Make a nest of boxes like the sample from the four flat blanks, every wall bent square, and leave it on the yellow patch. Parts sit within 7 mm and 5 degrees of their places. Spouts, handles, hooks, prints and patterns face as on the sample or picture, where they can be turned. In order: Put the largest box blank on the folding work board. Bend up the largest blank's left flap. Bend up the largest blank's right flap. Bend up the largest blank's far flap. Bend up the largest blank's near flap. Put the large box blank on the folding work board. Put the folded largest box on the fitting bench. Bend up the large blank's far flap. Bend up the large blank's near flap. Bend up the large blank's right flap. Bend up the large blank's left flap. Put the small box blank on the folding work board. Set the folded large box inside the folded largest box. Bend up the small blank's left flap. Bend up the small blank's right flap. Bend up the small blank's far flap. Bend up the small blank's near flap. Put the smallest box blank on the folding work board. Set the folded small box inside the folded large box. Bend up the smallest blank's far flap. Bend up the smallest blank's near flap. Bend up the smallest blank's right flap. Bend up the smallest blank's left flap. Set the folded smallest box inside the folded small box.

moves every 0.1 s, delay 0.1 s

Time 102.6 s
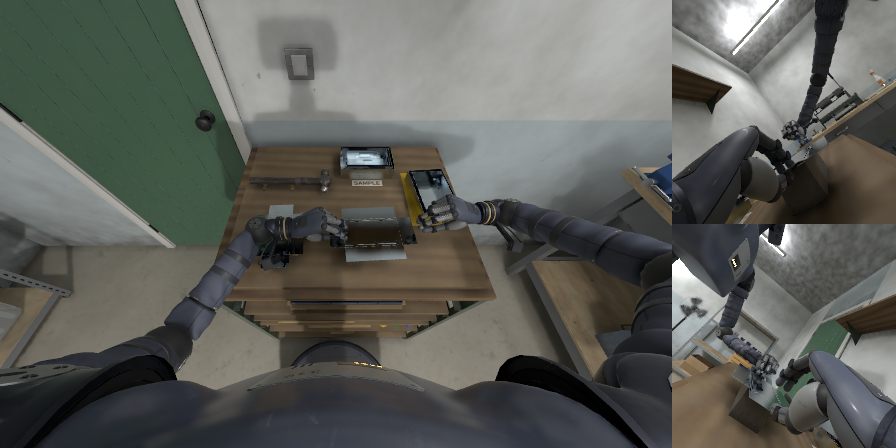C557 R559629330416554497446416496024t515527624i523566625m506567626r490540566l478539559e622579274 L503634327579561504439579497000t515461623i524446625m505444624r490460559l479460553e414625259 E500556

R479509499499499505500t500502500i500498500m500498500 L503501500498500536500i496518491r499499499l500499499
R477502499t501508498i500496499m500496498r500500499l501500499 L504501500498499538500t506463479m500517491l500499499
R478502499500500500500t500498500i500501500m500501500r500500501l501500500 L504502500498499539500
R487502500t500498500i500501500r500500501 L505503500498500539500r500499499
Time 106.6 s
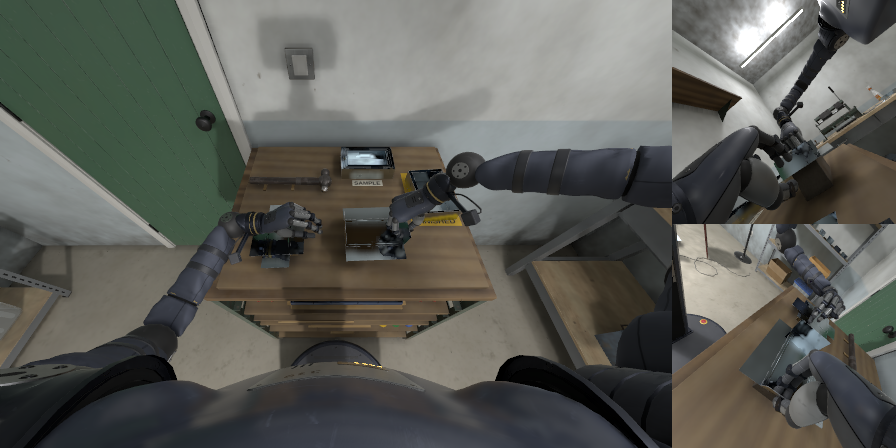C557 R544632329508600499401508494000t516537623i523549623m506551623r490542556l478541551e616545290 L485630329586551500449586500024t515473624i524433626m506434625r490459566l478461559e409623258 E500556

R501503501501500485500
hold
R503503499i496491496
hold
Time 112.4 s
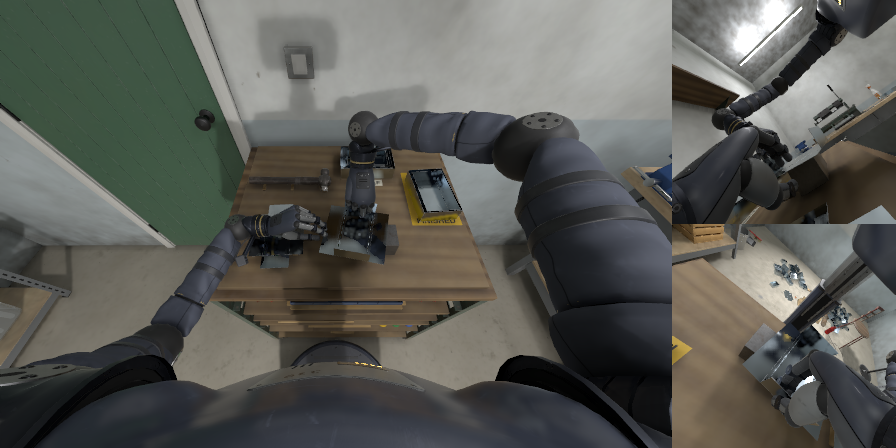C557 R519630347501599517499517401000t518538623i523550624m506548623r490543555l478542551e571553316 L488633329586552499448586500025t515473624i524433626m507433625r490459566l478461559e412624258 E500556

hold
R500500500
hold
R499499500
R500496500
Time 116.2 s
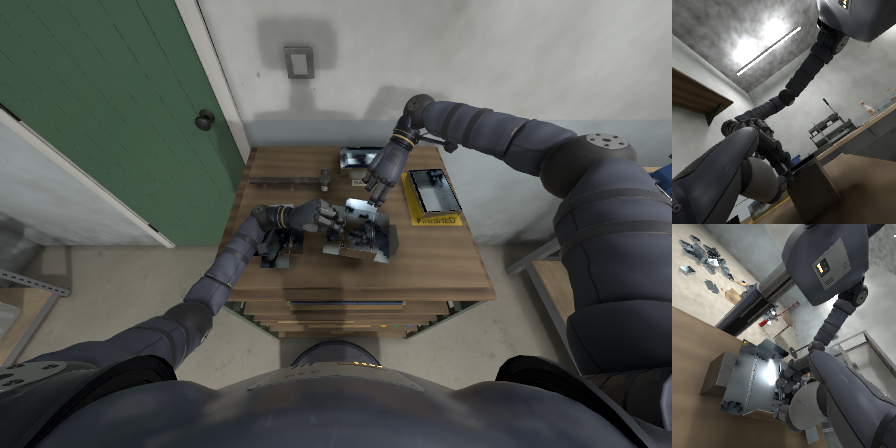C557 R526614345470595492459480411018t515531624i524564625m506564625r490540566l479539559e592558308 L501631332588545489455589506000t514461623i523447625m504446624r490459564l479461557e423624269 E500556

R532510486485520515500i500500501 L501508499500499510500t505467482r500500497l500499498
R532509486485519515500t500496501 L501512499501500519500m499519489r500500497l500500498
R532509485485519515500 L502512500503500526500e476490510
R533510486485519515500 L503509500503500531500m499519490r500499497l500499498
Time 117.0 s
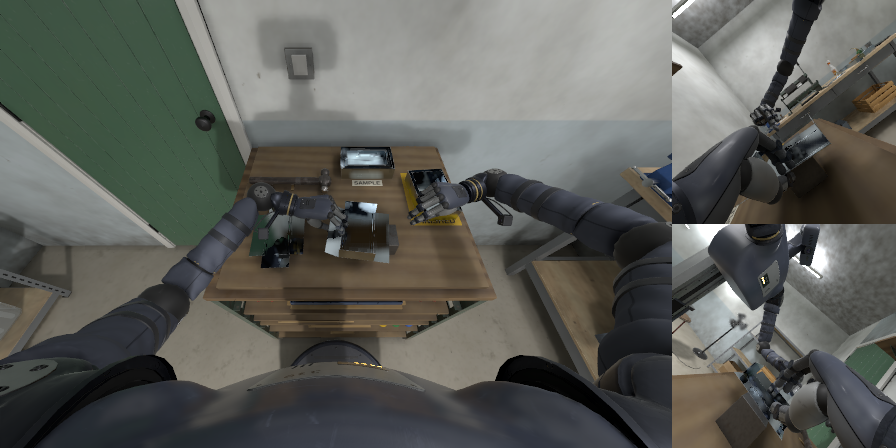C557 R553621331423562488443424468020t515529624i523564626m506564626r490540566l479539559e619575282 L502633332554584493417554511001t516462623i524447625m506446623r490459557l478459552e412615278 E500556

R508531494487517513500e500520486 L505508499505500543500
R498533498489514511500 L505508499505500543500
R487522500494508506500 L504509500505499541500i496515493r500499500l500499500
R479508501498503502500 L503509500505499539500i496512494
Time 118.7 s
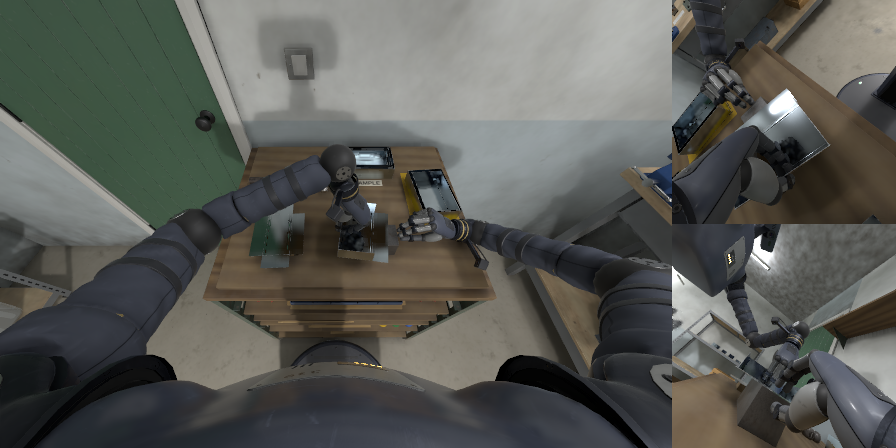C557 R547635329409542500458409500020t515529624i523564626m506564626r490540566l479539559e617588275 L504632331460592506409460512000t515464623i521451622m505450622r490457556l478458551e431594306 E500556

L495500501498500492500i500508497
L496495501497500480500
L503495500498498485500t504461477
L512497498500497495500
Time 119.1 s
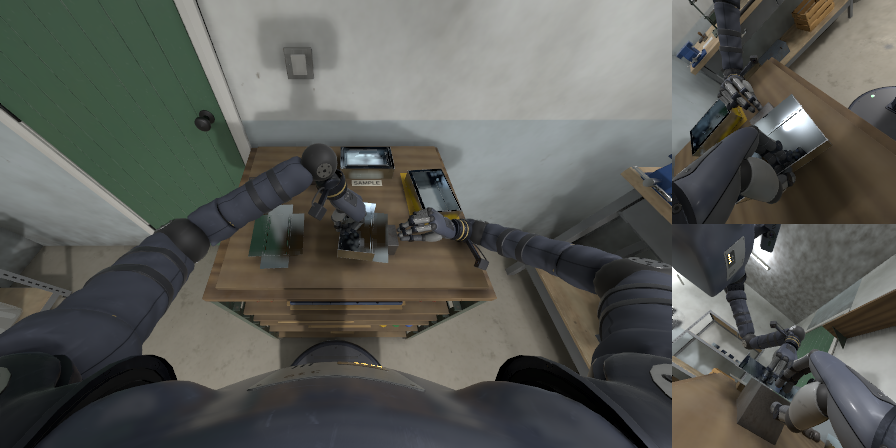C557 R547635328409542500458409500020t515529624i523564626m506564626r490540566l479539559e617587275 L504631331479598503403479513000t516462623i524450623m505450623r490457556l478458551e424597302 E500556

L521499497500496500500t503463478m500514491
L526500497500495502500
L525500497500495502500
R499500500t500505500i500495500m500495500 L522500497501495501500t505465480i495513494m499517489
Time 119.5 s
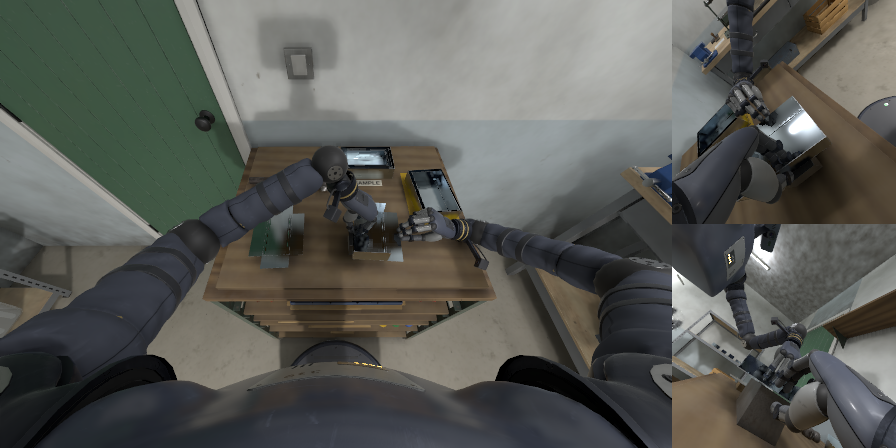C557 R546635328409542500458409500020t515529624i523564626m506564626r490540566l479539559e617587275 L513630330480598502402480507000t514460623i525448624m506448624r490457556l478458551e428598302 E500556

R497500500i500494500m500494500 L520501498501495502500
R496500499t500505500i500493500m500494500 L518502498500496505500t504474488i497510496m499514492
Rt500505500i500493500m500494500 L512502499t502490497i501504499m500505498
R500499500t500504500i500493500m500494500 Lt500501500i502499500m501499500
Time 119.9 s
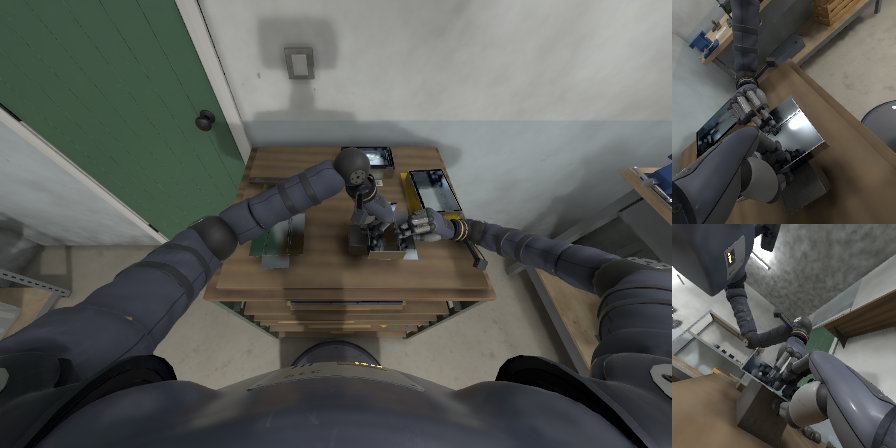C557 R546635328409542500458409500009t515534624i523558626m506558626r490540566l479539559e617588275 L521631329476597500403476501000t513461623i522448625m505448624r490457556l478458551e438597304 E500556

Rt500501500i500497499m500498499 Lt500501499i501498500m501497500
Rt501515494i498491495m499492495r500500499l500500499 L499500499t500502499i501496500m500496500
Rt504530486i496485492m499486491r500500497l500500497 Lt500502499i501495500m500495500
Rt505538479i495479490m498482489l501500497 Lt501510501i501487501m500490501r500501502l501502503
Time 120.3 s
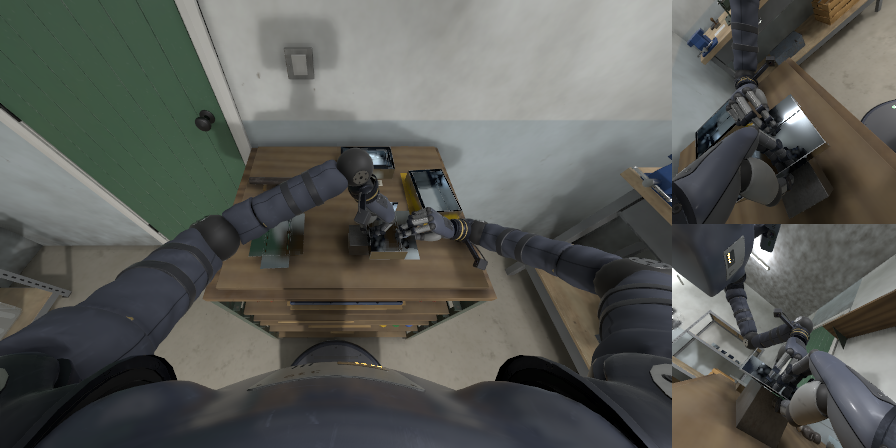C557 R546634328409542500458409500001t515539623i524555625m506555625r490540565l479539559e617587275 L522631329475597500403475500004t513464623i525446624m506445624r490457556l478458551e439597304 E500556

Rt505534481i496480490m498481489r500500497 Lt501508502i500485501m500490501r500502506l500501503
Rr500500497l501501497 Li500485501r500501504l500501504
Rt505533482 Lt501502501i499487501m500495501
Ri497480490m499481489r500500497l500500498 Li499489501r500500502l501502504
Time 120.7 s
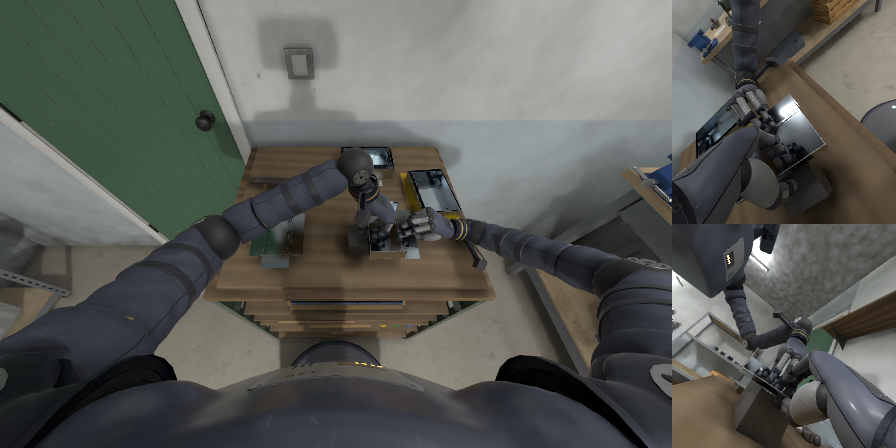C557 R546634328409541500459409500000t514540623i522554625m505555625r490540561l479539555e617588275 L522630329475597501403475500022t514472624i524436624m506435625r490459561l478459555e439597305 E500556

Rr500501497l500500498 Li499490502m500497501
R500502501 Lm500497501r500500502l501501503
Li500492503r500500502
Rr500501498l500501499 L499501501500500500500r500500502
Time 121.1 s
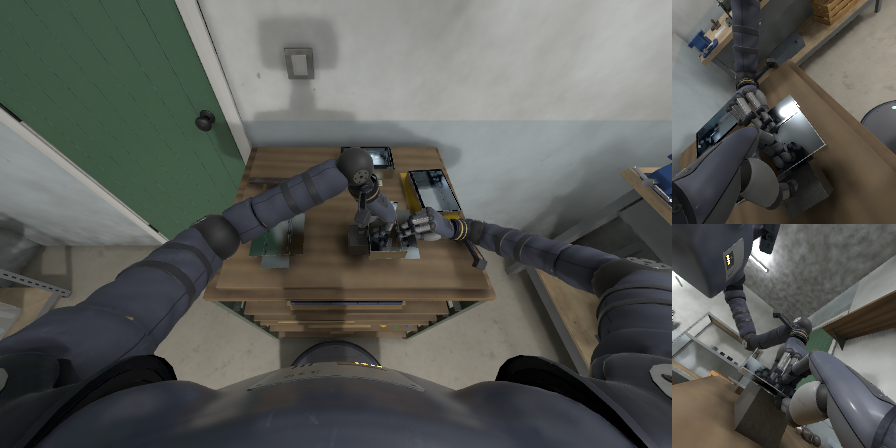C557 R545634329408540500460408500000t515540623i523554625m507555625r490541558l479540553e617588275 L522630329475597501403475500025t515473625i522432624m506433625r490459563l479461558e439597304 E500556

L498490501500500494500r500500502l500500501
L497477501500500488500i501494502m500501500
Rr499501499l500501499 L495468501500500482500i501503500r500501501
R500502500500500496500 L492467500500500478500i501507499
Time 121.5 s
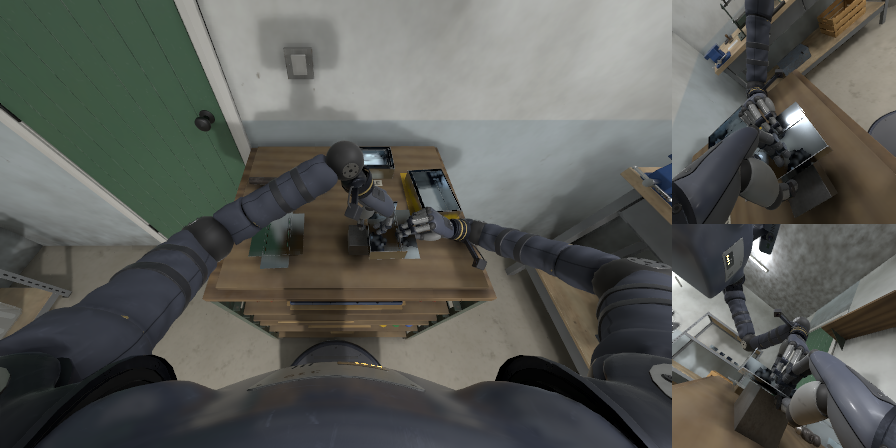C557 R545634328408540500460408500000t515540623i523554625m507555625r490542557l478541552e617588275 L522623329488599501401488501029t515473625i523425627m506432626r490459565l478461560e436597303 E500556

R500502500500500487500 L486475500500500475500i500507499m500501500
R499503500500500477500 L479485500500500474500t500496500i500508499m500504500
R499506499500500471500 L465495500500500477500t501490497i500506498m500505498l500500499
R498510499499500467500t504531482m498479489r500501500 L453500500500500480500t500497500i500503500m500503500l501500500
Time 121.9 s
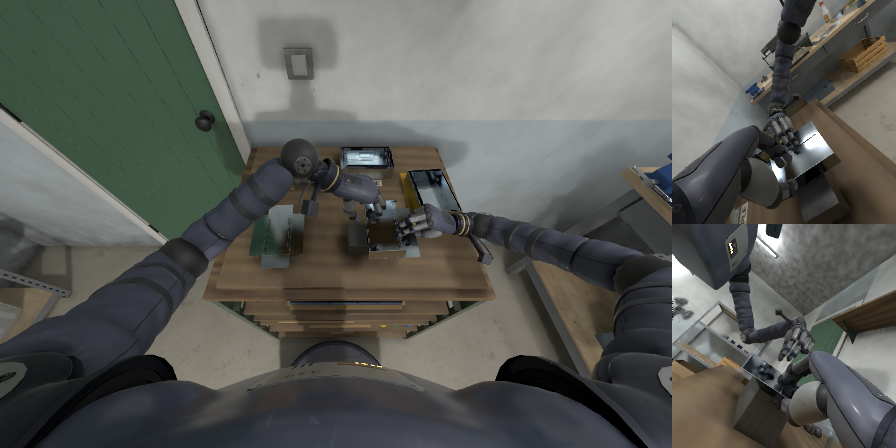C557 R545633329417555500445417500001t516541622i523556625m507558625r490542556l478541551e620583275 L516614329524597501403524501020t515471624i523435626m506435626r490460566l478461560e422604296 E500556

R497509499499500463500 L446504500499500483500t501491497i499505499m500505498r500500499l501500499
R497507500500501460500 L443505500499500484500t500503501i500500501m500500501r500500501l501500500
R496507500500501458500t505535480m499481491 L442506501499500484500
R495506500500500457500e495453522 L442506500500500485500r500500501l500500501
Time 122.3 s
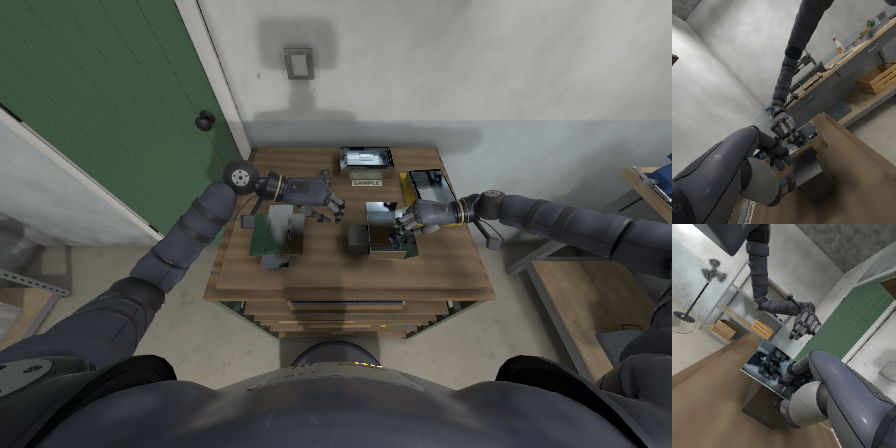C557 R545633329449586499414449500002t516538623i523555625m505554622r490543556l478541551e626569274 L493614329548588501412548500012t516466623i523439625m506439625r490460566l479461559e403610278 E500556

R495507500501500458500e485447533 L442508501500500487500
R496509500501500458500e475449538 L443510501500499490500
R497509500501500459500e467459540 L444511500500497492500
R498509500501500462500e463472539 L445512499500496494500
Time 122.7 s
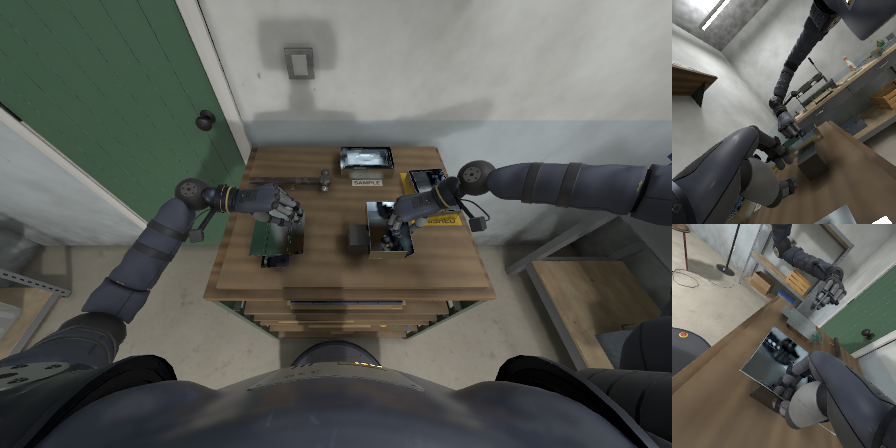C557 R544632329500600499400500500000t516536623i522549623m507551622r490543556l478541551e622550284 L469617328563577503423563499016t515469624i523437626m506438625r490460566l479461560e392610262 E500556

R499509501501500467500t505538480i497486494e465482534 L446513499500496496500
R501508501501500473500 L446514499500496496500
R503508500500500482500 L447514499500496496500
Rt503539479i496489495m498488493 L448514498500496495500
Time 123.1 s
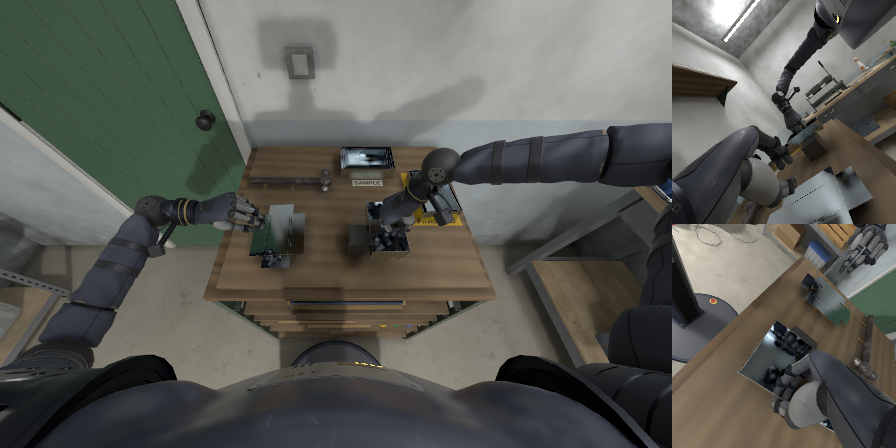C557 R543632329535594500406535501000t517535624i524547622m507550622r490543556l478541551e610541296 L445622327569572508428570495017t515469624i523437626m506437625r490460566l479461560e385608250 E500556

L457518498500494492500
L470522498501492489500
R506508497499499494500 L487527499501490486500
L500527501501490485500
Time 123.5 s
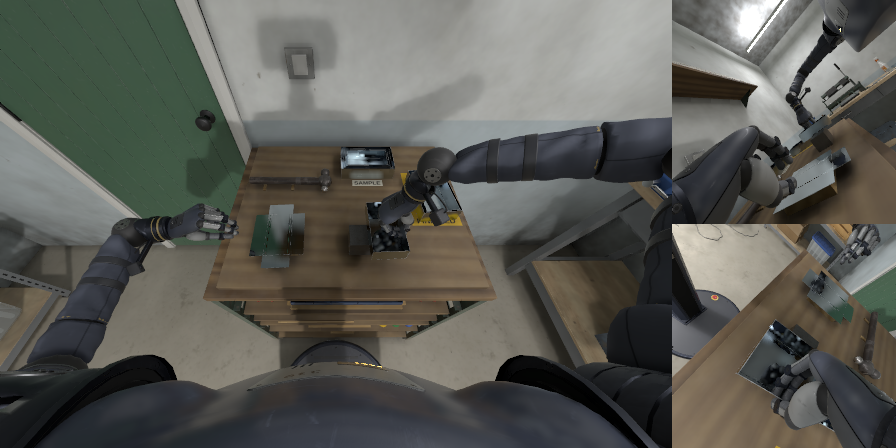C557 R543632330537593500407537502000t518534624i524547622m505549622r490543556l478541551e608540298 L429629327577561517440579489017t515469624i523437626m506437625r490460566l479461560e385610244 E500556

L505518501501494490500
hold
hold
hold
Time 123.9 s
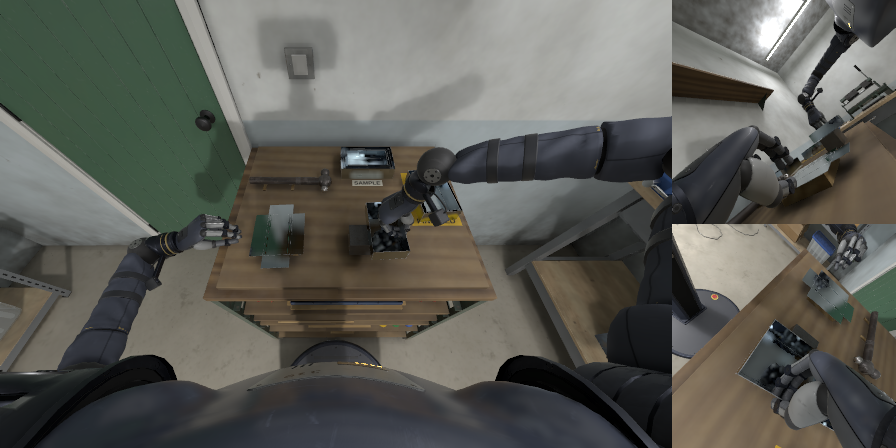C557 R543632329537593501407537502000t518534624i524547622m505549622r490543556l478541551e608540298 L429635327583551524451586486017t515469624i523437626m506437625r490460566l479461560e392616242 E500556

hold
hold
L502500501
hold
L502500501
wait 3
R504503499499500500500t500522492i497494498m500495498 L504507501500500499500
R503500501500500505500t500499500i500499500m500499500 L507515502500500497500
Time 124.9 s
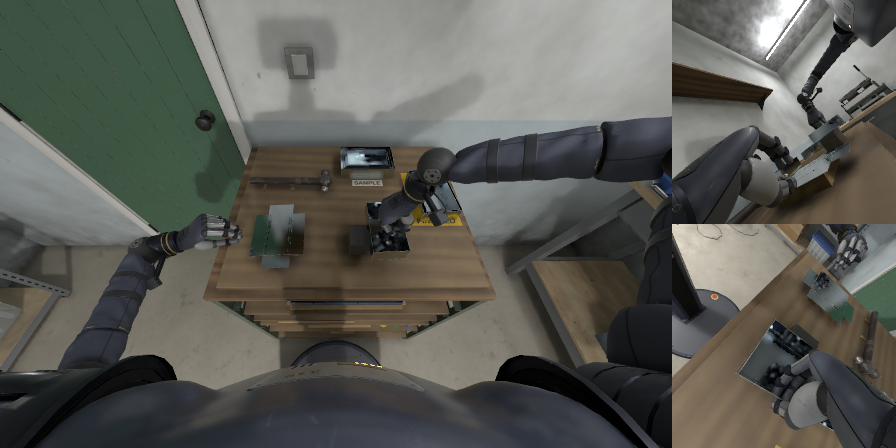C557 R543632329537593501407537502000t518534624i524547622m505549622r490543556l478541551e608540298 L430635327582551524450586486017t515469624i523437626m506437625r490460566l479461560e392616242 E500556

R502500501500500503500t500498500i500502500m500502500 L511518503501499497500
R501499501t500497500i501503500m500503500 L512517504501499497500
R499498500t500497500i501504500m500505500 L513512504
R499496500500499499500t500496500i501509501m500508501r500499502l500499501 L515505504t500496500i500505500m500505500
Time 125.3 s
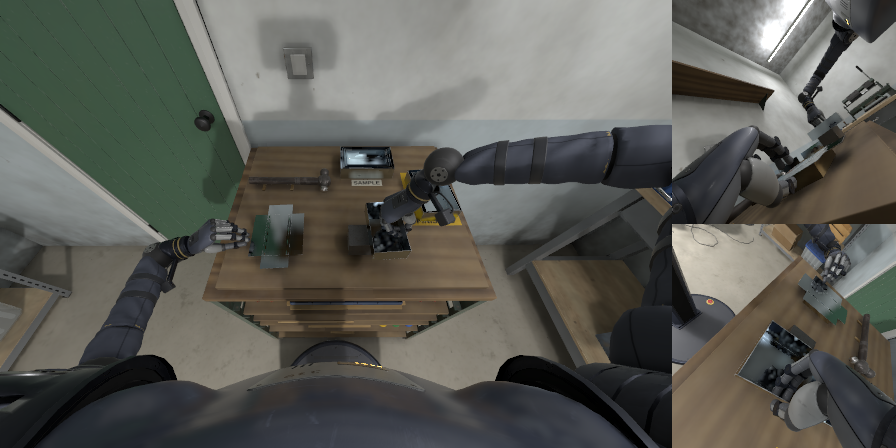C557 R542631330532595500405531502003t517532624i525549622m505551622r490543556l478541551e610541295 L433641328584548525454588487017t515469624i523437626m506437625r490460566l479461560e396619244 E500556

R500485500500499502500t499496500i500511502m500508502r500500504l501497503 L516501504i500506500
R500472500500499505500t498498500i500510502m501507502r500499504l501498505 L515500504501500500500t500496501i500506500m500506500e503502502
R494466499500499508500t498502500i499506502m501505502r500497504 L509497502501500497500t500496500i500507499m500506499
R484468499499499510500r500498504 L502495500502500494500t500495500i500506500m500506500
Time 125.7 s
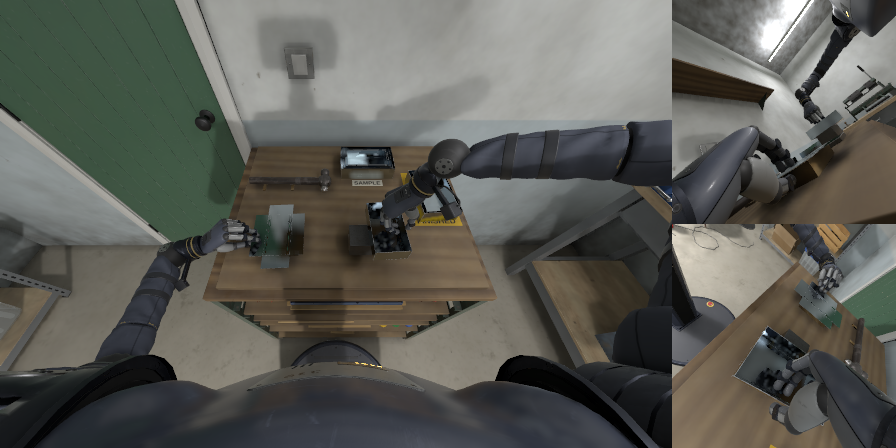C557 R542625330529596501404529501017t516527624i525560624m506560624r490542560l479539554e612539293 L440643330585547525455588487008t515466625i524443626m506442626r490460566l479461560e400621245 E500556

R472481500499498513500i499502501r500499505l500500502 L501495500502500493500t500491499i500505500m500505500
R464496500499498515500 L501495501502500494500t501494499i500501500m500499500
R464505500499498514500l500500502 L502496501501500496500t503485495i499504497m500503497r500500498l500500499
R470507500499499511500 L503498500t505470487i497511494m499510493r500500497l500500497
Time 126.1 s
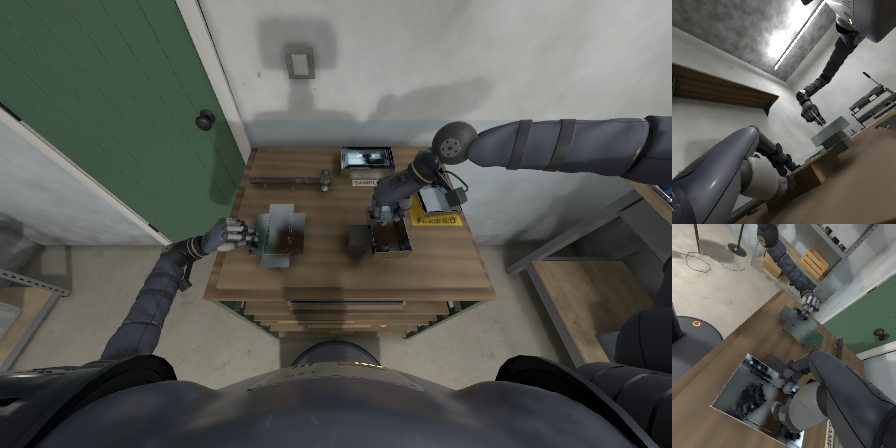C557 R531616329511599501401511498018t515530624i524563625m506563625r490540565l478539557e613541293 L440641330588539526462592489004t513467626i524449626m506448625r490460566l479461560e402622246 E500556

R482505499500499507500l501500502 Lt507458477i496517491m498516490r500500497l501500497
R495502499500500503500 L504497499t508459477i495517491m498515491r500500497
L504488499501501497500t507460478r500500497l501499497
L505477499502501494500r500500497
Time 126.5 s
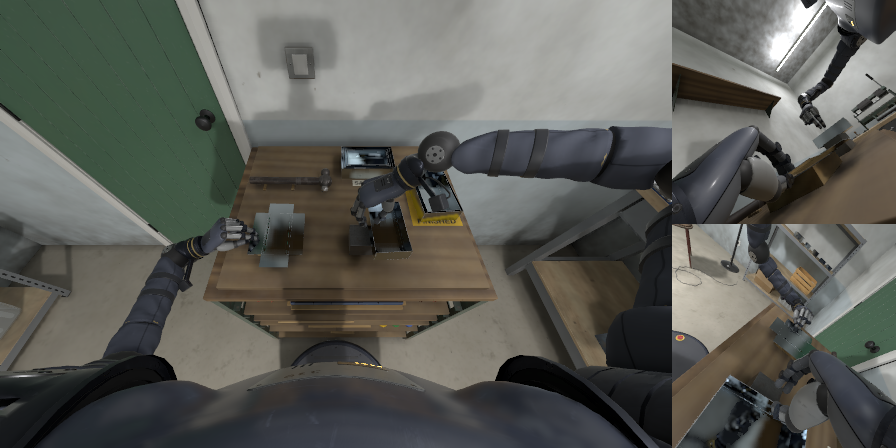C557 R522618329500600500400500497018t515530624i524563625m506563625r490540566l479539559e611545295 L440640330589538526464593489000t513463624i522451624m507450623r490460563l479461557e402622246 E500556

L506465501503500491500m497516490r500500497l500500498
L504456501503500489500t506465482i495515492m497515491r500499497l500500498e502502495
L504449502504500486500t505473488i496511495m498513493l500500498e508504497
L506446502505500485500t506475489m497514492r500499497l500499498e519509500
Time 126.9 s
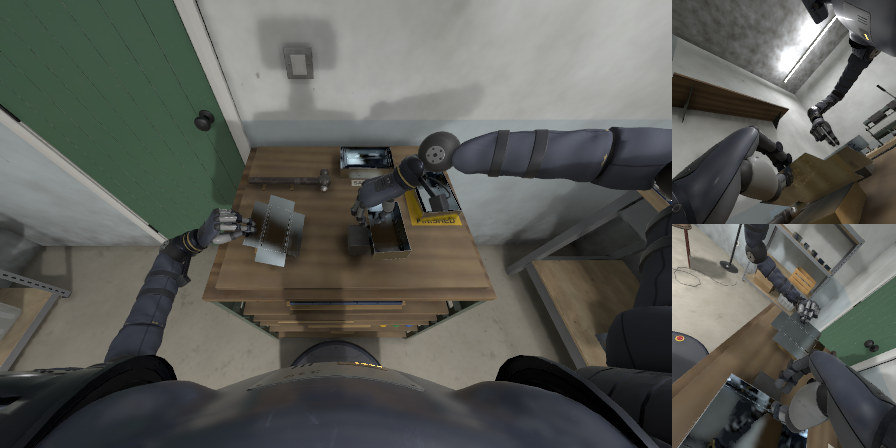C557 R521618329500600500400500497018t515530624i524563625m506563625r490540566l479539560e610545295 L442628331592528527473596492000t513461623i524451624m507448624r490460560l479461554e402623244 E500556

R500500500 L507452501504500486500t507471486i496514493m498517490e523511502
L506461501503500489500t507468484i496518491m499518488r500499498l500499499e524511504
L503477501502500493500t507465481i495520489m496520486l500499499e518507504
Lr499498499
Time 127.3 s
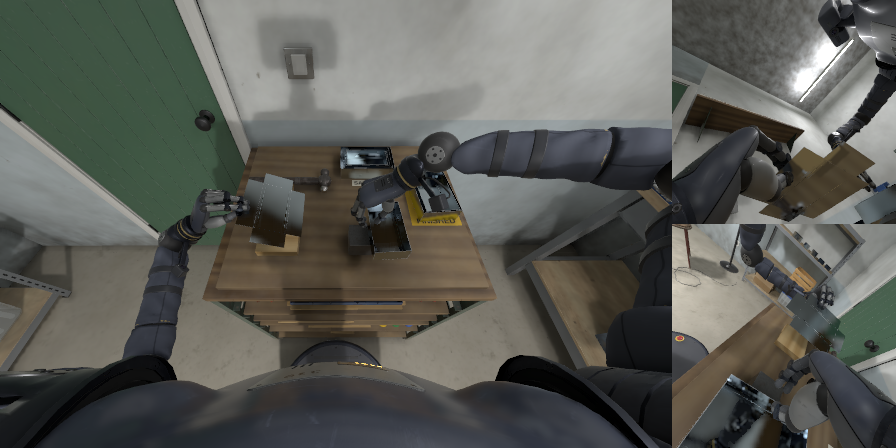C557 R521618329500600500400500497018t515530624i524563625m506563625r490540566l479539560e610545296 L445604332596506528494600498000t513460623i523449625m507448625r490459557l479459552e411627245 E500556

Ll500499499
hold
hold
hold
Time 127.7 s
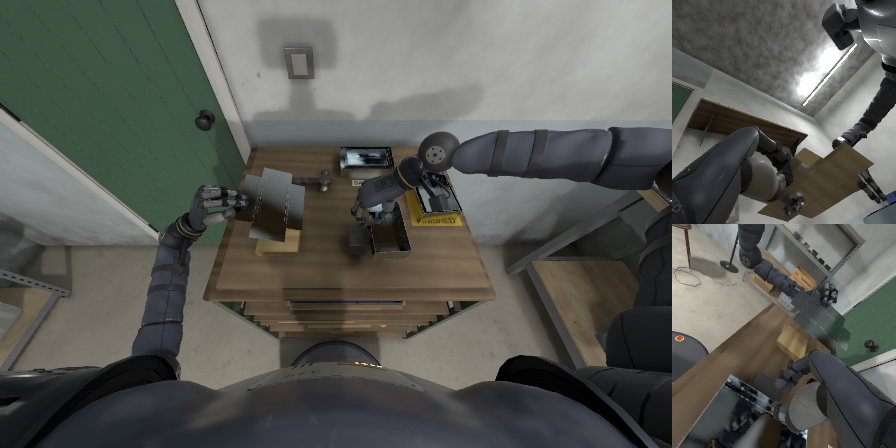C557 R521618329500600500400500497018t515530624i524563625m506563625r490540566l479539560e611545296 L445602332596504528497600499000t513460623i523449625m507448625r490457556l478458551e413627246 E500556

R501500499
L500500499
R500499499
R500499499
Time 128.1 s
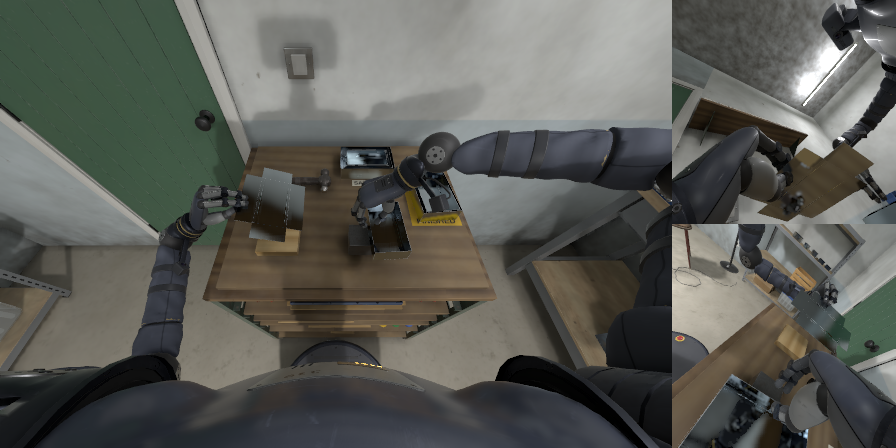C557 R521618329500600500400500497018t515530624i524563625m506563625r490540566l479539560e611545295 L445603332596504528496600499000t513460623i523449625m507448625r490457556l478458551e413627245 E500556

hold
Lt507466482m498521486
R501504500t500502500i500498500 L500500500
R501511500500499500500t501507498i499496499m500497499r500500499l500500499
